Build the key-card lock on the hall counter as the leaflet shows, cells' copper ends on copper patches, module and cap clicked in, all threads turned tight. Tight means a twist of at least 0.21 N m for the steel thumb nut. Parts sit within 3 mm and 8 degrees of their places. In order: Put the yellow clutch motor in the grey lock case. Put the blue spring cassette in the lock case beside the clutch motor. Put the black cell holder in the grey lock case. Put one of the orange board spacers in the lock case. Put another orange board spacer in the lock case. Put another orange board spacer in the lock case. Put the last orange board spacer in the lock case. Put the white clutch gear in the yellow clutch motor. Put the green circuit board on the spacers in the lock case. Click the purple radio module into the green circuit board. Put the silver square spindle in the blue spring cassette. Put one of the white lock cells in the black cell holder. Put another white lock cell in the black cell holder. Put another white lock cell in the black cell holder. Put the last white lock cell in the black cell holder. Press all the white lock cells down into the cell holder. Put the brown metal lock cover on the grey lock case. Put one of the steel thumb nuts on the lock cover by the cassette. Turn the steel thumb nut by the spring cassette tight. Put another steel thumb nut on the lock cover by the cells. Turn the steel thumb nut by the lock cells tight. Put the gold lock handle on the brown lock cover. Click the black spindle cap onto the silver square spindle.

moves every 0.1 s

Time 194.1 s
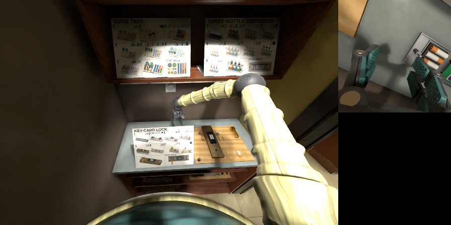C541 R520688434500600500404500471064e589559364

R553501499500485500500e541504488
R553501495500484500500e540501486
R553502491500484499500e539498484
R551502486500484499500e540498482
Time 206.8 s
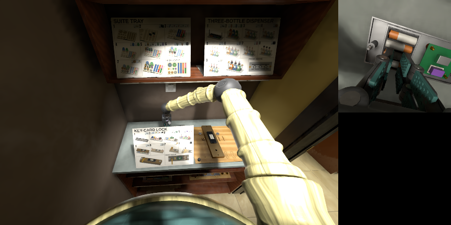C541 R494698430500600500400500495016e567567369

R499504500
R500504499
R500504499
R500505499
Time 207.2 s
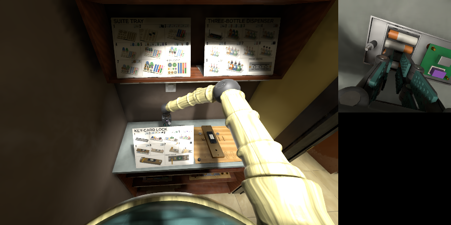C541 R494700430500600500400500495016e567568369

R500507499
R500509499
R500511499
R501512499
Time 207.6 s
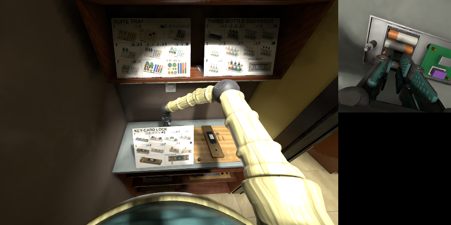C541 R494700431500600500400500495016e566568370

R501513499
R501515499
R501516499
R500501501
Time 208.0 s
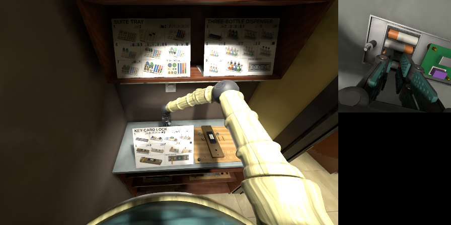C540 R494701431500600500400500495016e566569370

hold
hold
hold
hold
